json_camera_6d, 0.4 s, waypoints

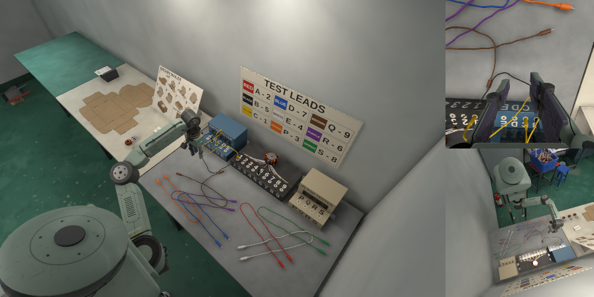R -131 26 1254, 4 64 77, -76 -48 44, 36. Base. Camera 1122, -4 -64 -77
{"arm": {"position": [-0.131, 0.026, 1.254], "rotation": [-0.646, 0.605, -0.466, -0.762, -0.476, 0.439], "gripper": 0.036}, "base": [0.000, 0.000, 0.000]}

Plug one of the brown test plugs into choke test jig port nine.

{"arm": {"position": [-0.153, 0.030, 1.252], "rotation": [-0.022, 0.770, -0.638, -0.999, 0.011, 0.048], "gripper": 0.036}, "base": [0.000, 0.000, -0.001]}
